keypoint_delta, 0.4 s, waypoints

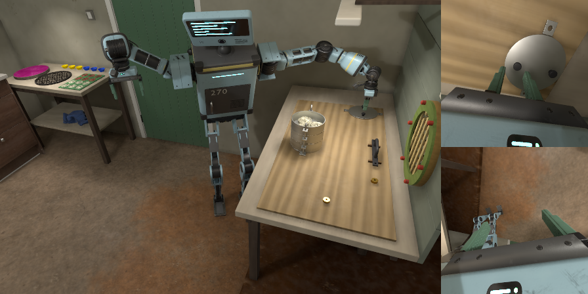R -450 545 1206, 0 100 0, -99 0 -14, 110. L 815 887 1571, -2 100 0, 37 1 93, 38. Base. Camera 973, -4 58 81, 100 7 0

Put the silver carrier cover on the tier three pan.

L505555505501499500501500500
